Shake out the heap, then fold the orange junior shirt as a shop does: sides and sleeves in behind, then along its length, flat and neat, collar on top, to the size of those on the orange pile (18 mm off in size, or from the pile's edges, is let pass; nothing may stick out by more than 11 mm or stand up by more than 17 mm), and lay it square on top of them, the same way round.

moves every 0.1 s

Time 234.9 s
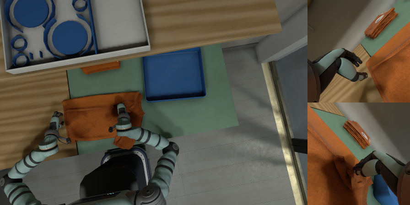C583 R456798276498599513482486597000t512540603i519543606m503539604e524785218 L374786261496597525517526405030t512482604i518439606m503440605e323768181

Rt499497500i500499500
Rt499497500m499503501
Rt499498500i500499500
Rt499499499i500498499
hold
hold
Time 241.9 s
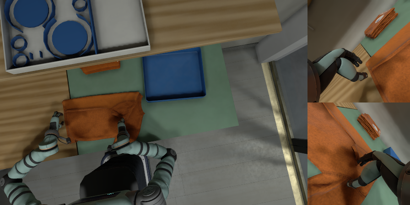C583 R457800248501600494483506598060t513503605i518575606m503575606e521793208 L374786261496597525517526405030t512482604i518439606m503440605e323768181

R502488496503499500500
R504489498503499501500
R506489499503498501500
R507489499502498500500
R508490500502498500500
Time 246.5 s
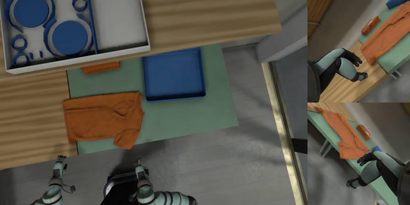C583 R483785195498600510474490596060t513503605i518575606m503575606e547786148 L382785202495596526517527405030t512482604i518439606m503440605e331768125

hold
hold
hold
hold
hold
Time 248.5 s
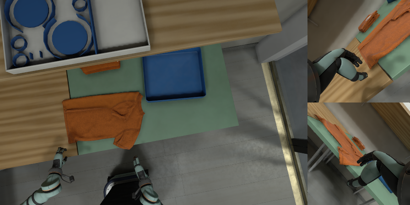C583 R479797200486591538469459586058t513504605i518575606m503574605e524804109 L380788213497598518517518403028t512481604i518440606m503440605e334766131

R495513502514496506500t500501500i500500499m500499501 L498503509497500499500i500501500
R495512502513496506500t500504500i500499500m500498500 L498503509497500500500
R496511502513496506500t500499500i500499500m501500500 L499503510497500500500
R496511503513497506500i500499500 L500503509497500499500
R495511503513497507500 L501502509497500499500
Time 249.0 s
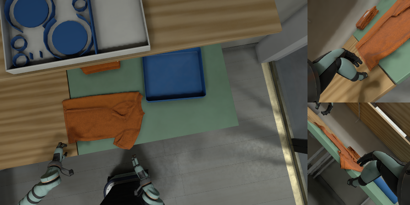C583 R476803202475579557468438572054t513507605i518573606m504573605e531801099 L379791218498599512517512402027t512481604i518441605m503441605e336765136

R495510502513497507500 L500503510497500500500
R495510503513497507500m499500500 L500504510497500500500
R495510503513497507500 L500503509497500499500
R495509504513497507500 L501504508497500499500
R494508505512497507500 L501505507497500500500
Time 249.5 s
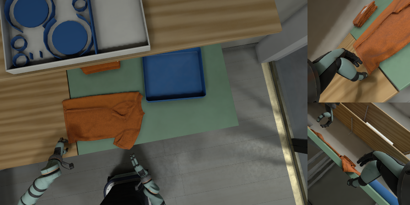C583 R472810205462556573474417550055t513506605i518573605m503573605e530801097 L379794224499600505517505402027t512481604i518441605m503441605e339765140

R494507506512497507500 L500506506497500500500
R494505507513497506500 L500507505497500499500
R494504509511497505500 L500508503
R492502512 L500511501499500500500
R491500514 L500513501
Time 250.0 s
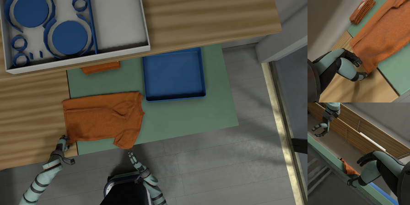C583 R468813210453537580481407532055t513506605i518573605m503573605e526804105 L379800227500600500517500402027t512481604i518441605m503441605e342766142

R491499515 L500514500
R492499514 L500513499
R494499510 L500509499
R496498506 L501505499
hold
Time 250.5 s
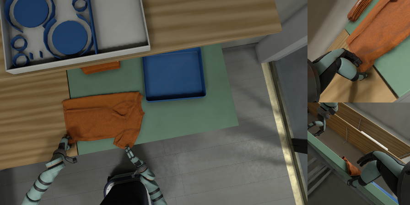C583 R464813217453538580481407532055t513506605i518573605m503573605e523805112 L379806227500600500517500402027t512481604i518441605m503441605e343769141

hold
hold
R500499501t500502500i500498500m500499500
R499499503t501508500i500494500m500497500
R499498504501500501500t500501500i500499500m500499500
R500497503t501513499i500492500m500495500
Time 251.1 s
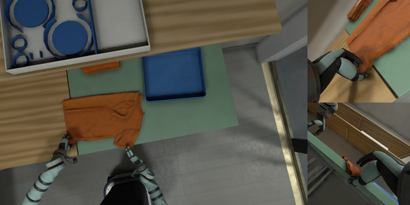C583 R464813218453537580481407532049t513510605i518570605m503572605e522805113 L379806227500600500517500402027t512481604i518441605m503441605e343769141

R500498501t500499500i500501500m500498500
hold
Ri500503500
hold
Rt500502500i500497500m500497500
Rt500507500i500496500m500498500
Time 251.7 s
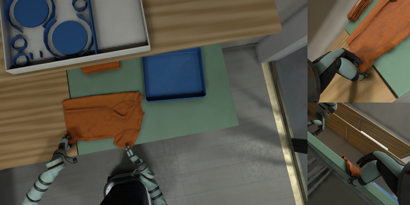C583 R463813219453537580482407532048t513510605i518570605m503569605e522805114 L379806227500600500517500402027t512481604i518441605m503441605e343769141

R501498498t500502500i500498500
R501498497t500501500i500499500
Rt500510498i500492499m500495499
R500498498t500502500i500498500m500498500
Rt500504500i500495500m500495500
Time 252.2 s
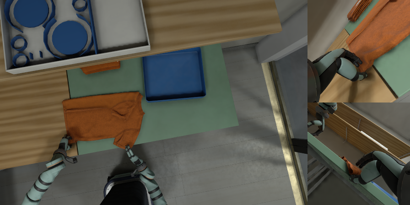C583 R464812219453537580482407532033t513518604i518562605m503565605e522805113 L379806227500600500517500402027t512481604i518441605m503441605e343769141

R501498498499500500500t500502500i500496500m500496500
R501498498m500493500
R501498498t500504500i500495500m500496500
R501498498i500496500m500494500
R501498498t500503500i500496500
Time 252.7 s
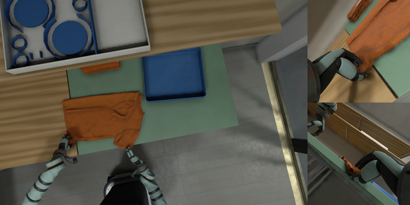C583 R464812218453538580481407533024t513521604i518557605m503558605e523805112 L379806227500600500517500402027t512481604i518441605m503441605e343769141

R500498498t500506500i500496500m500493500
R500497498t500504500i500496500m500496500
R501497498t500504500i500496500m500496500
R501498498t499504500i500495500m500496500
R501498498500500499500i500495500m500496500
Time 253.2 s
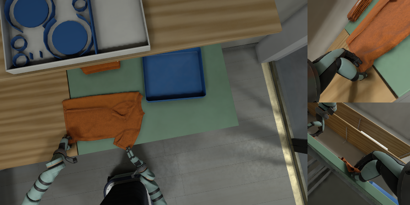C583 R464812217453538580481407533012t513526604i518551605m503551605e523805112 L379806227500600500517500402027t512481604i518441605m503441605e343769141

Rt500504500i500495500m500495500
R500499499t500504500i500495500m500495500
Rt500504500i500495500m500495500
Rt500504500i500495500m500495500
Rt500505500i500494499m500494500
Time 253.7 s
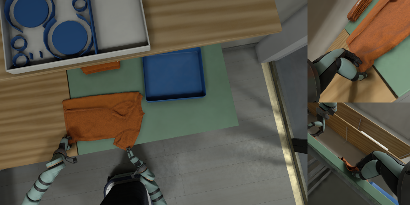C583 R464812217454538580481408533002t513531605i518545606m503545606e523805111 L379806227500600500517500402027t512481604i518441605m503441605e343769141

Rt500506500i500494499m500494500
Rt500507499i500494498m500494499
Rt501510497i499494498m501496498 L500499500
Rt503525490i498485493m501491495 L500500499
Rt505537480i496477487m502487492
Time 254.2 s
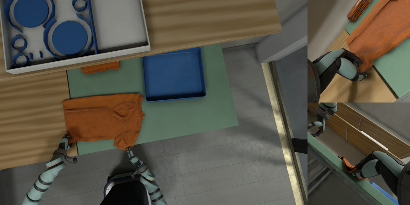C583 R464812217454538580481408533000t512531606i518542605m503541606e523805111 L379807227500600500517500402027t512481604i518441605m503441605e343769141

Rt506540476i496474484m502486491 L501500499
Rm503487492 L500501499
Ri496475485 L500501499
L500501499
L501501499
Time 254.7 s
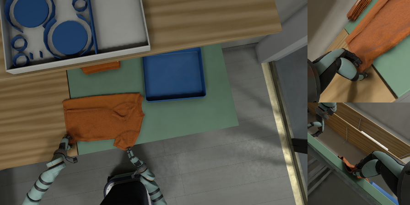C583 R464812217454538580481408533000t513533605i518541605m503540605e523805111 L379808227500600500517500402027t512481604i518441605m503441605e344769141

L501500499
hold
L500499499
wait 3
Lt500499500i499501500m500501500
Lt500497499i500503499
Lt500499500i500501500
Lt500497500i500502500
L500500499t501488497i500508498m500503499
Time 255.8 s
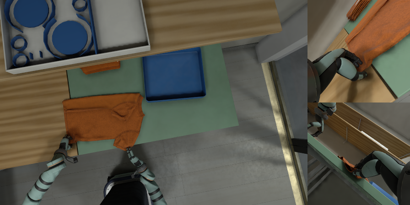C583 R464812217454538580481408533000t513534605i518541605m503539605e523805111 L379808227500600500517500402024t513479604i518443605m503442605e344769141

Lt500501500i500501500m500500501
L501499499t500497499i500503499m500501500
Lt501489497i499508498m500504499
L500500500t503475490i499516494m500508497
L500500500t504470486i499519492m501511496
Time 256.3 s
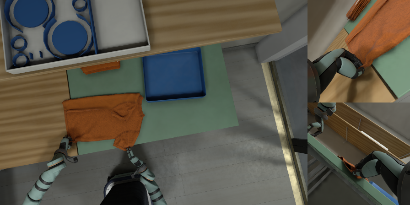C583 R464812217454538580481408533000t513534605i518541605m503540605e523805111 L379809227500600500517500402002t514465601i517453603m503448603e344770141

Lt503479489
Lt502483492i500513495m500505499
L500500499t502486494i501512496m500503500
L500501499t501491497i501509498m500502501
L501502499t500495499i500507499m500501501
L501502499t499498500i500505499m500500501
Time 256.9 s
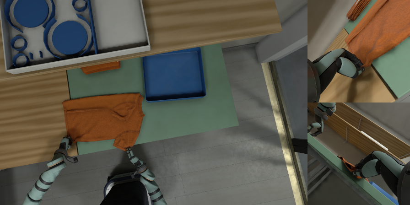C583 R464812217454538580481408533000t513534605i518541605m503540605e523805111 L379809227500600500518500402001t514465602i517453604m504451604e344770141

Lt499499500i500503499
L500501499t499499500i500502499
Lt499502501i500499500m500499501
Lt499504501i500497501
Lt499504502m500498502
Lt500499500i500499501m500499501
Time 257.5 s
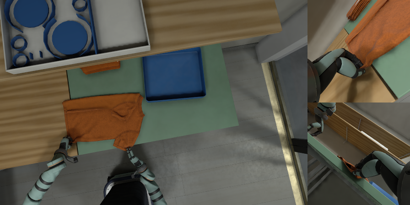C583 R464812217454538580481408533000t513534605i518541605m503540605e523805111 L379809227500600500517500402005t513470604i517453604m504451604e344770141

Lt501489497i500504499m500501500
Lt502480492i500510496m500505498
Lt502483493
Lt502481491i499512495m500506498
Lt502480490
Lt504472483i498518491m500508496
Lt505470482i499520490m500509496
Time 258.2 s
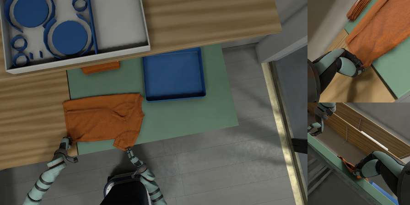C583 R464812217454538580481408533000t513534605i518541605m503540605e523805111 L379809227500600500517500402000t513465603i518454604m503454603e344770141

hold
hold
Lt505471482i499520489
L500501499m502508496
Li499521489
hold
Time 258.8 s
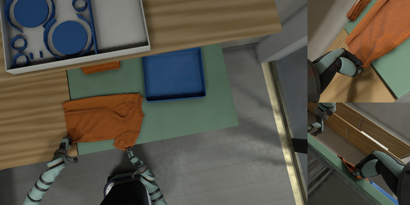C583 R464812217454538580481408533000t513534605i518541605m503540605e523805111 L379809227500600500517500402000t513463602i518454604m504455603e344770141

hold
Lm500509496
hold
hold
Lt505471482
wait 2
R500496499499500500500 L500499498
R501493499498501499500 L500497498501500500500
R501491498497501498500 L501494498t505471482
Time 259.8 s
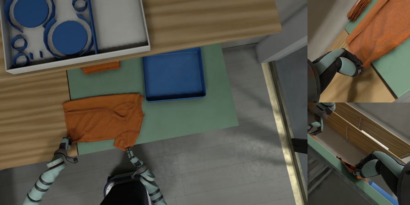C583 R464810217455540579480409535000t513534605i518541605m503540605e523805111 L379808227500600501517501402000t513463602i518454604m504455604e343770141

R501488497496501498500 L502491496502499500500
R502485496495501497500 L502490495502499501500
R502484496494501497500 L503492494502500501500
R503484497494502497500 L504493493502500500500t505471482
R504484497493502496500 L505494492502500500500
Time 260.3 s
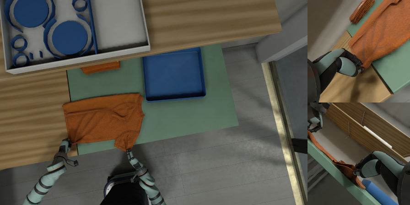C583 R465804215459550576476414544000t513534605i518541605m503540605e525804108 L381805225499600504518504402000t513463602i518454604m504455604e342770139

R505484497493502496500 L506495491502500501500
R506483497493502496500 L507495489502500501500
R507484497493502496500 L508496488502500500500
R507484498493502497500 L508496488502500500500i498522488m501510495
R507485498493502497500 L509497488
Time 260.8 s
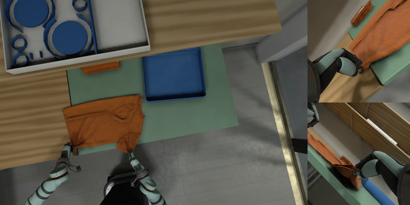C583 R469795214466565568472424558000t513534605i518541605m503540605e527804110 L385803219498600509518509402000t513461602i518454605m505455604e341772136

R507487497493502496500 L509497488502500500500
R507487497493502496500 L509497488
R507487496493503496500 L509497488501500501500
R508488496492503496500 L509498488
R508489496491503497500 L509498488501500500500
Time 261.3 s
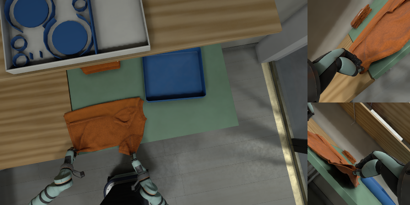C583 R473789212474576559470435570000t513534605i518541605m503540605e528804114 L390802213498599511518511402000t514461602i519454605m506455604e342775134

R508490495492503497500 L509498488
R508490495492503496500 L509498487501500500500
R507491496493503496500 L509497488
R507493496494502497500 L508498490501500500500
R506495496495501498500 L507499492
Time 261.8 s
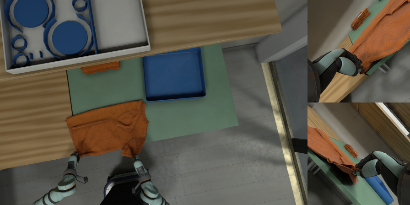C583 R477786210481585549470447580000t513534605i518541605m503540605e525804120 L394802207498599513518513403000t515461602i519454605m506455604e343778131

R504496497496501499500 L505499494
R502497498498501499500
hold
hold
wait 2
R500499498 L499498499
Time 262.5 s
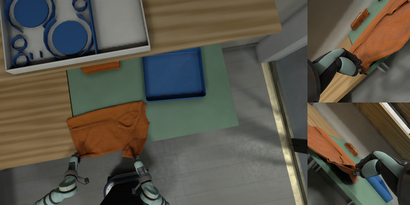C583 R478785209483586547470450581000t513535605i518541605m503540606e525804121 L395802206498599513518513403000t515461602i519454605m506455604e344778131

R499500496 L499498498
R498501494500499500500 L498499497
R498502492 L496499496
R497503490500498500500 L495498496501500501500e493496497
R496504490 L495498496
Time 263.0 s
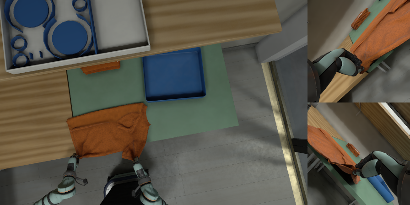C583 R477787205482586547468450580000t513535605i518541605m503540606e525804118 L393802205497599514518514403000t515461602i519454605m506455604e342777130

R497504490500498500500 L496499496500501500500
R497504489500498500500 L495499495
R497504489500498500500 L495499495
R497504489 L495498496
R497503491500498500500 L496498496
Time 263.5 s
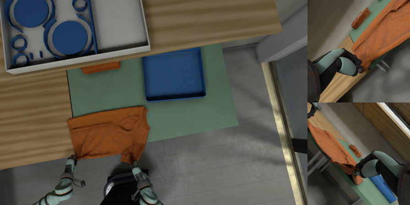C583 R475790200480586546466450580000t513535605i518541605m503540606e526804111 L390802203497599514517514403000t515461602i519454605m506455604e339776127

R497503492 L497499497
R498502493 L498499498
R499501495 L498498498
R500500497500499500500 L499498498
hold
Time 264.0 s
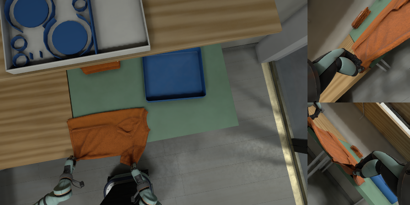C583 R474791198479586546464450579000t513535605i518541605m503540606e527804108 L389802202497599514517514403000t515461602i519454605m506455604e338776126

hold
hold
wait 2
R500496502499501500500 L500497500
R499492505498501499500 L500496501499500500500
R498489508497501499500 L500495503497500500500
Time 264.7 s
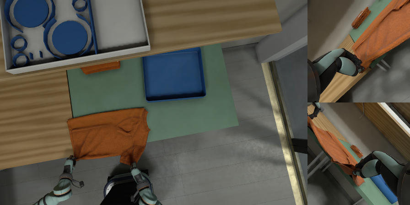C583 R474790199480587545465451580000t513535605i518541605m503540606e526804111 L389801202498599513517513402000t515461602i519454605m506455604e338776126

R498486511497501498500 L500494504496500499500
R497485515496501498500 L499493505495500499500
R497484517495501498500e492497541 L499492506495500499500
R497485517495501498500e498493544 L499492507495500499500
R497487518495502497500e493492540 L499494507495500499500
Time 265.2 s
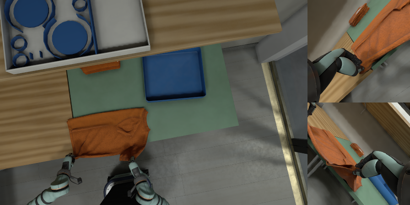C583 R472783207484591537465459584000t513535605i518541605m503540606e521803131 L388798205499600504518504402000t515461602i519454605m506455604e339773132

R497488520495502497500 L499495508495500499500
R496489520494502498500 L499495508495500499500
R495491521494502498500e490488533 L498495509494500499500
R495492522494502497500e498484535 L498496510494500499500
R496493522494502497500e495484532 L499496511495500499500
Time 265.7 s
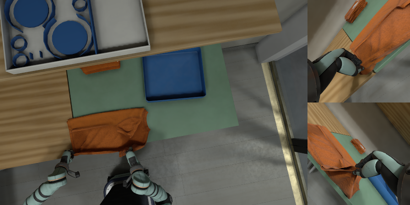C583 R470778219490596527466472590000t513535605i518542605m503540606e515797150 L387797211501600492517492402000t515461602i519454605m506455604e341769138

R496493522494502498500 L499496510495500499500
R495495522494502498500 L498497509495500499500
R495497521494502498500 L498498508495500499500
R496500521494502498500 L498498508496500499500
R496503521494502498500 L499499507496500499500
